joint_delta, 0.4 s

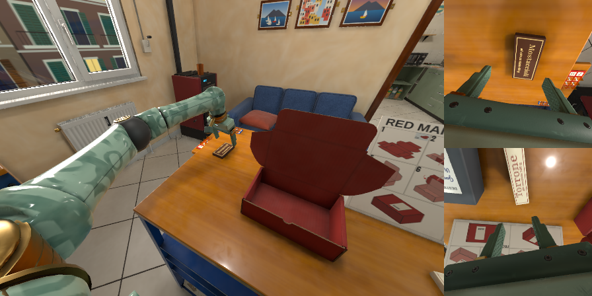R joints 115 73 -90 117 121 -103 57, 497 -343 148, 31 5 -95, -32 95 -6, 49. L joints 96 41 -75 63 107 -96 40, 688 337 80, 30 -6 -95, 17 99 -1, 92. Torso joints 247. Base. Head 31 35. Camera 181 46 438, 70 43 -57, 52 -85 0

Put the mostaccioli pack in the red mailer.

R500499500499500500500500 L486495496482476525522500 B500500500
